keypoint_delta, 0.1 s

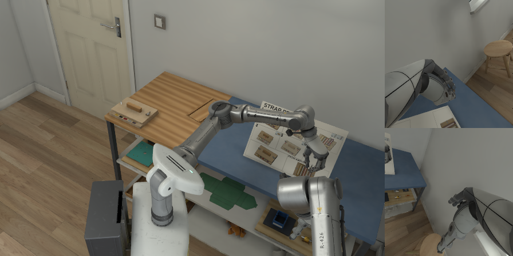R 379 854 552, -1 100 0, 100 1 5, 104, tips 9 -10 133, 25 112 135, 7 113 135, -11 113 131. L 541 1051 1000, 0 100 0, -65 0 76, 9, tips 16 -38 135, 26 -63 135, 7 -62 135, -11 -44 66. Base. Camera 1258, 2 65 76, 100 -4 0

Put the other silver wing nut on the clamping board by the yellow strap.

R499500499t500500500i500500500r500500500 L500500500505499492494499505t501494498i499503499m500503499r500500500 B500501503
